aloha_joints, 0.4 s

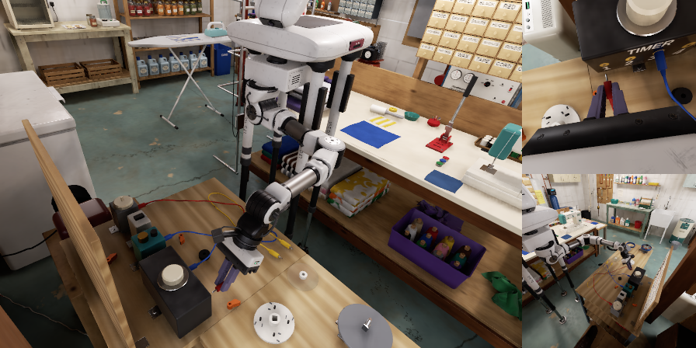R joints -80 89 88 84 88 61 6, 813 338 58, 51 -8 -86, -17 -99 -1, 13. Torso joints 614. Base. Camera 1139 639 710, -68 -46 -58, -61 79 9
[-1.395, 1.552, 1.537, 1.470, 1.540, 1.062, 0.113, 0.12, 0.614, 0.000, 0.000, 0.000]

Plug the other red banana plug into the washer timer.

[-1.362, 1.553, 1.538, 1.436, 1.540, 1.061, 0.114, 0.00, 0.614, 0.000, 0.000, 0.000]
